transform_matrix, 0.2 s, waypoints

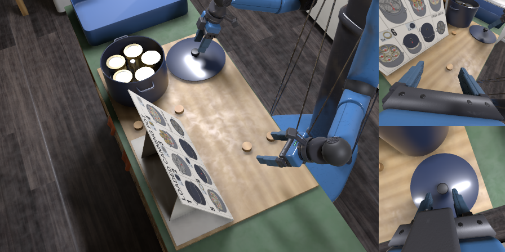R 387 -299 93, 41 -11 -90, -26 -97 0, 50. L 459 254 160, 40 -72 -57, -87 -49 1, 86. Base. Camera 941 781 1288, -23 -53 -82, -87 48 -6
right matrix: 0.873 -0.260 0.412 0.387 -0.236 -0.966 -0.108 -0.299 0.426 -0.003 -0.905 0.093; gripper: 0.050
left matrix: 0.283 -0.872 0.399 0.459 -0.493 -0.489 -0.720 0.254 0.823 0.007 -0.568 0.160; gripper: 0.086
base: 0.000 0.000 0.000

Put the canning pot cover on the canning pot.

right matrix: 0.875 -0.260 0.408 0.388 -0.237 -0.965 -0.108 -0.299 0.422 -0.002 -0.907 0.093
left matrix: 0.284 -0.872 0.399 0.460 -0.493 -0.489 -0.719 0.253 0.822 0.008 -0.569 0.160
